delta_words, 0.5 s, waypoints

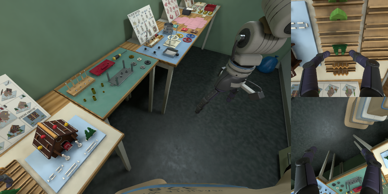R 246 361 278, 0 100 0, -93 0 -37, 123, tips 0 -70 146, 0 70 147. L -540 586 36, 0 100 0, -52 0 -86, 50, tips 0 34 146, 0 -33 146. Base. Camera 673, 0 76 65, 100 0 0

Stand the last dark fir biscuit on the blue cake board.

R right 0 close 1t500500500 L down 25 tipaway 0 open 1t500500500i500499500 B500500500
